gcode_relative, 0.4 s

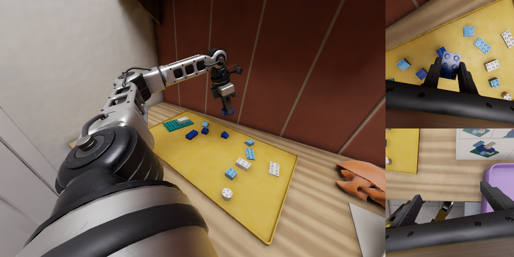R 328 -91 247, 27 22 -94, 64 -77 0, 110. L 458 468 171, 34 -10 -94, -28 -96 0, 30. Base. Head 62 34. Camera 82 78 418, 39 74 -56, 88 -47 0

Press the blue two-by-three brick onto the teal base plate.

T2 G91 G1 X-52.5 Y74.2 Z-18.7 A-0.1 B0.0 C5.7 S20.5
